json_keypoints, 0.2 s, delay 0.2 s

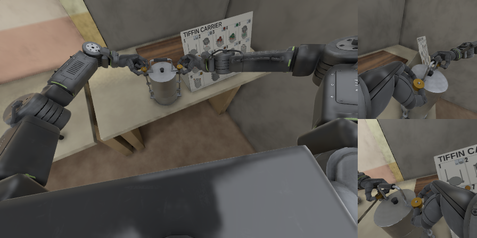R 579 -93 193, -2 84 -54, 100 2 0, 10, tips 10 24 88, 15 55 93, 6 37 54, -8 34 49, -18 34 44. L 592 54 191, -55 -63 -54, -76 65 0, 10, tips 17 -22 93, 15 -53 91, 5 -36 55, -8 -34 49, -18 -34 44. Base. Camera 116 -12 616, 45 -8 -89, -17 -98 0
{"right": {"points": [581.9, -193.5, 258.1, 564.5, -93.1, 193.0, 594.3, -92.4, 192.9], "thumb": [10.5, 23.8, 88.5], "index": [14.9, 55.0, 93.5], "middle": [5.7, 37.3, 53.7], "ring": [-8.2, 33.8, 48.5], "little": [-18.1, 33.8, 43.7]}, "left": {"points": [658.0, 130.1, 255.9, 580.6, 63.7, 190.9, 603.2, 44.2, 190.8], "thumb": [16.6, -22.0, 92.6], "index": [14.8, -52.8, 91.2], "middle": [5.1, -36.2, 54.5], "ring": [-8.4, -33.6, 49.2], "little": [-18.2, -33.6, 44.3]}, "base": [0.0, 0.0, 0.000]}

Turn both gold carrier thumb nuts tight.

{"right": {"points": [573.9, -193.3, 257.2, 572.0, -92.0, 192.2, 591.9, -93.6, 192.2], "thumb": [18.8, 46.7, 77.8], "index": [20.7, 29.6, 73.2], "middle": [5.7, 38.1, 52.7], "ring": [-8.1, 35.4, 46.9], "little": [-17.9, 34.7, 42.7]}, "left": {"points": [663.1, 122.7, 258.7, 583.3, 61.0, 192.9, 597.0, 46.5, 192.9], "thumb": [16.2, -45.3, 77.8], "index": [20.1, -29.3, 76.1], "middle": [5.0, -38.3, 52.1], "ring": [-8.5, -34.6, 47.9], "little": [-18.1, -34.7, 42.9]}, "base": [0.1, 0.0, 0.000]}
